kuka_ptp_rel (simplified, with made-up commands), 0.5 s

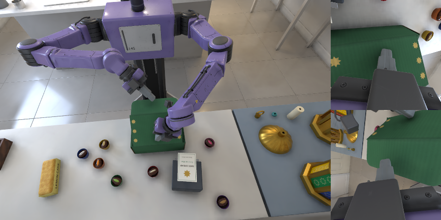R joints 105 42 85 124 -90 -52 96, 463 40 214, 41 63 -65, 32 -77 -55, 0. L joints 99 22 78 62 -31 -89 54, 613 54 136, -6 -42 -91, -12 -90 42, 0. Torso joints 682. Base. Camera 885 91 777, -53 0 -85, 7 100 -4

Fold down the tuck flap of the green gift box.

R: PTP_REL {A1 -0.66, A2 -0.25, A3 -0.51, A4 0.09, A5 -1.56, A6 0.42, A7 0.60}
L: PTP_REL {A1 0.00, A2 0.07, A3 0.01, A4 0.05, A5 0.01, A6 0.01, A7 -0.03}
